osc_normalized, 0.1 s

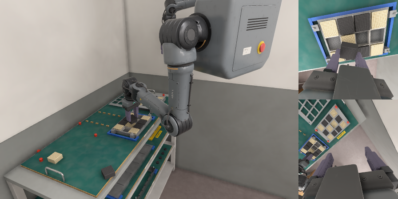R 560 -173 399, 0 0 -100, 0 -100 0, 94. L 415 230 96, 8 -5 -100, 17 -98 6, 46. Base. Camera -454 726 656, 74 -53 -41, -59 -81 -3

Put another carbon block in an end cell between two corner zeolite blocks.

[0.000, 0.000, 0.000, 0.000, 0.000, 0.000, -1.00, 0.050, -0.055, 0.000, -0.018, 0.009, 0.057, 0.14, 0.000, 0.000, 0.000]
